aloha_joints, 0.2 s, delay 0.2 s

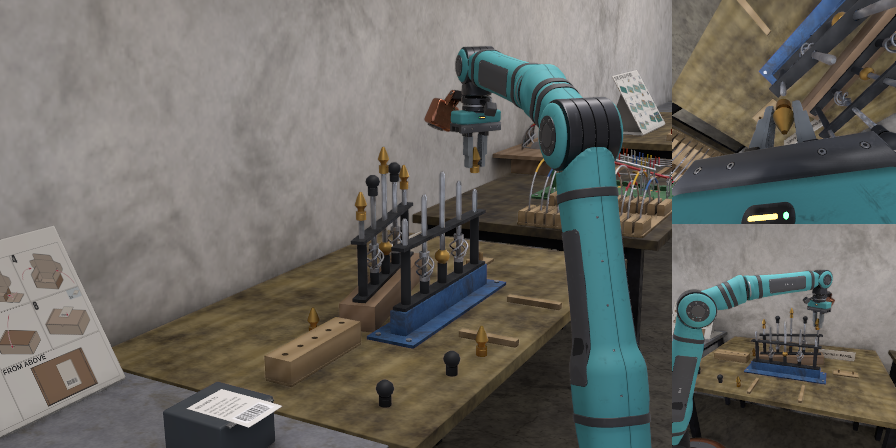R joints 37 13 72 1 94 -17, 640 -436 1073, 2 0 -100, 35 94 1, 24. Base. Camera -494 1232 1410, 67 -70 -23, -73 -68 -3
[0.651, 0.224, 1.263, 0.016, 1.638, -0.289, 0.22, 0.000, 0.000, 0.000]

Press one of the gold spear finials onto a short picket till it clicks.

[0.650, 0.222, 1.285, 0.016, 1.621, -0.300, 0.00, 0.000, 0.000, 0.000]
